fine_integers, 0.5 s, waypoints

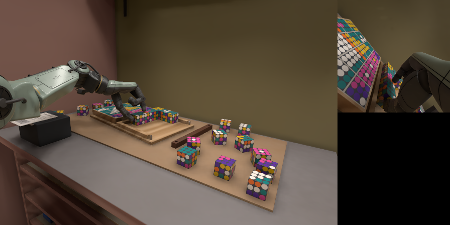R 646 -69 65, 18 -48 -86, 81 -41 40, 30, tips 19 22 149, 20 90 150, 8 52 89, -13 49 79. Base. Camera -70 -377 296, 93 23 -28, 25 -97 4
64550,-6852,6516,22726,12787,-1060,2954,1904,2205,14875,1980,8950,15003,832,5188,8895,-1323,4858,7934,0,0,0

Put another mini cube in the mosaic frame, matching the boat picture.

64313,-6752,8318,23447,13575,-2072,2926,1918,2231,14873,1981,8947,15000,832,5193,8912,-1323,4889,7933,2,0,2
